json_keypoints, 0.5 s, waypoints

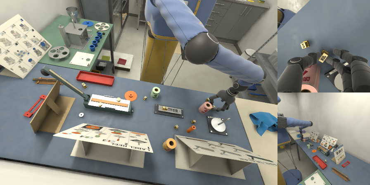R 609 293 36, 0 0 -100, 78 62 0, 25, tips 0 -19 177, 15 39 178, -15 17 178. Base. Camera 1024 -411 825, -56 13 -82, 7 99 11
{"arm": {"points": [609.2, 293.1, 156.3, 591.6, 278.8, 36.4, 626.8, 306.5, 36.3], "thumb": [0.0, -19.2, 177.0], "index": [15.2, 38.6, 178.4], "middle": [-15.2, 17.5, 178.0]}, "base": [0.0, 0.0, 0.000]}

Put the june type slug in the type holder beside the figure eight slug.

{"arm": {"points": [609.2, 293.1, 156.3, 598.5, 284.3, 36.3, 619.9, 301.1, 36.2], "thumb": [0.0, -15.5, 175.1], "index": [15.2, 39.3, 177.9], "middle": [-15.2, 7.9, 175.7]}, "base": [0.0, -0.1, 0.000]}
